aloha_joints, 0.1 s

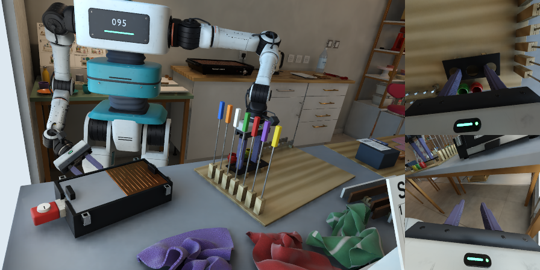R joints -27 12 -11 95 -93 46 -74, 298 -33 676, 42 82 -39, 71 -56 -43, 50. L joints 76 95 -105 111 -100 63 54, 301 488 795, 0 1 -100, 58 -81 0, 66. Torso joints 374. Base. Camera 1137 244 1241, -92 8 -38, 4 99 11
[1.328, 1.654, -1.834, 1.937, -1.754, 1.092, 0.945, 0.51, -0.468, 0.212, -0.195, 1.650, -1.629, 0.795, -1.295, 0.39, 0.374, 0.000, 0.000, 0.000]

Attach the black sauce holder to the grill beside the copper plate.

[1.339, 1.672, -1.810, 1.956, -1.744, 1.127, 0.940, 0.44, -0.469, 0.212, -0.195, 1.651, -1.627, 0.795, -1.296, 0.39, 0.374, 0.000, 0.000, 0.000]
